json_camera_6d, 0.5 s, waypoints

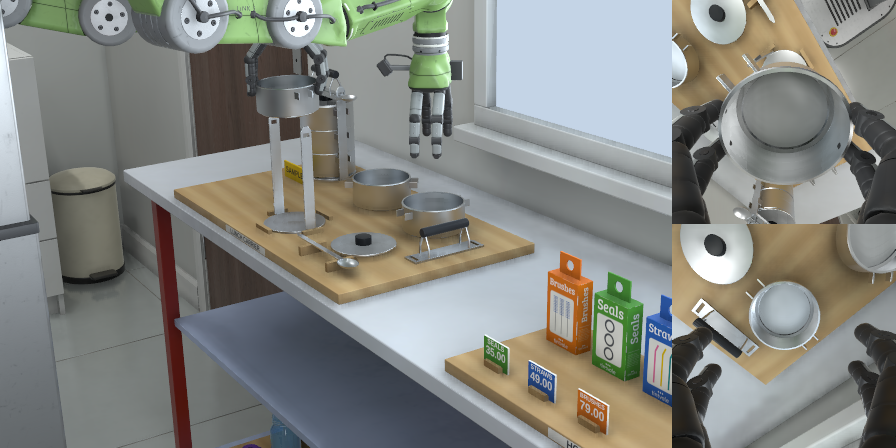R 162 -144 1902, 4 94 33, 22 -33 92, 120, tips 18 -68 147, 18 68 147, -18 68 147, -18 -68 147. L -84 -240 1935, 5 94 33, -99 0 13, 100, tips 19 60 148, 18 -56 147, -18 -56 147, -18 59 147. Base. Camera 678, -4 -94 -33
{"right": {"position": [0.162, -0.144, 1.902], "rotation": [-0.974, -0.036, 0.222, 0.221, -0.331, 0.917], "gripper": 0.120, "thumb": [0.018, -0.068, 0.147], "index": [0.018, 0.068, 0.147], "middle": [-0.018, 0.068, 0.147], "ring": [-0.018, -0.068, 0.147]}, "left": {"position": [-0.084, -0.240, 1.935], "rotation": [-0.123, 0.335, -0.934, -0.991, 0.002, 0.131], "gripper": 0.100, "thumb": [0.019, 0.060, 0.148], "index": [0.018, -0.056, 0.147], "middle": [-0.018, -0.056, 0.147], "ring": [-0.018, 0.059, 0.147]}, "base": [0.000, 0.000, 0.000]}

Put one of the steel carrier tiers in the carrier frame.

{"right": {"position": [0.163, -0.144, 1.902], "rotation": [-0.974, -0.036, 0.222, 0.221, -0.331, 0.917], "gripper": 0.120, "thumb": [0.018, -0.068, 0.147], "index": [0.018, 0.068, 0.147], "middle": [-0.018, 0.068, 0.147], "ring": [-0.018, -0.068, 0.147]}, "left": {"position": [-0.077, -0.095, 1.983], "rotation": [-0.120, 0.329, -0.937, -0.992, -0.003, 0.126], "gripper": 0.085, "thumb": [0.019, 0.054, 0.149], "index": [0.018, -0.044, 0.148], "middle": [-0.018, -0.044, 0.148], "ring": [-0.018, 0.043, 0.148]}, "base": [0.000, 0.000, 0.000]}
